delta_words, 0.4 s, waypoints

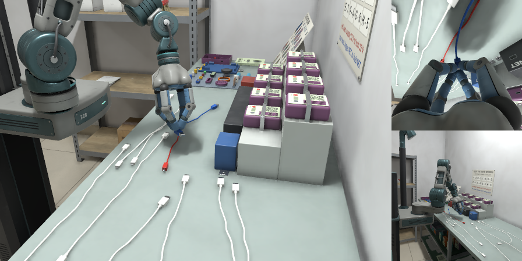R -53 386 843, 13 91 -40, 90 -27 -33, 1, tips 0 -11 157, 19 0 158, 0 9 157, -10 0 157. Base. Camera 1276, 0 44 90, 100 1 0

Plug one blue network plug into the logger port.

R up 16 near 36 tipaway 2 ccw 17 close 1t500507496i485500493m500488493r512500493
